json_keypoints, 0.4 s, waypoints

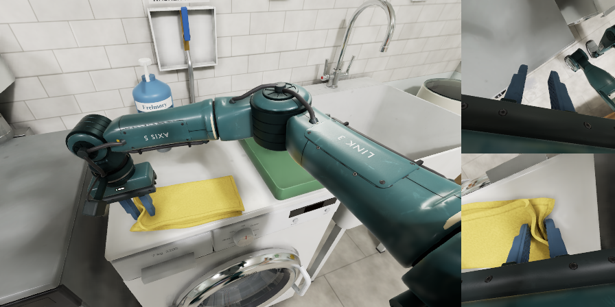R 458 52 866, -2 -13 -99, 13 98 -13, 24. L 395 324 994, 11 -13 -99, -75 -66 0, 32. Base. Head -20 39. Camera 109 -30 1278, 73 -27 -63, -34 -94 0
{"right": {"points": [460.7, 67.3, 985.1, 455.4, 29.9, 869.0, 461.2, 73.1, 863.2]}, "left": {"points": [381.2, 339.0, 1111.8, 375.1, 306.7, 993.4, 414.5, 341.0, 993.6]}, "base": [0.0, 0.0, 0.000], "head": [-0.352, 0.682]}

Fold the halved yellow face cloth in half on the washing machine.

{"right": {"points": [460.2, 57.8, 980.9, 454.9, 27.3, 864.1, 458.6, 54.6, 860.1]}, "left": {"points": [382.2, 339.3, 1111.9, 376.1, 307.0, 993.6, 415.5, 341.3, 993.7]}, "base": [-0.1, 0.1, 0.000]}
